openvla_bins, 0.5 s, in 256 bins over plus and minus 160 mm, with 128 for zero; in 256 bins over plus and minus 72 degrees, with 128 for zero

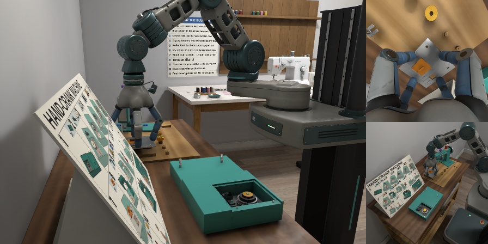R -142 45 848, 0 97 26, 26 25 -93, 76, tips 0 -47 157, 49 0 157, 0 47 157, -51 0 157. Base. Camera 324, 0 -97 -26

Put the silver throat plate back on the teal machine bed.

171 107 99 127 128 128 97 128 128 128 128 128 128 128 128 128 128 128 128 128 128 128
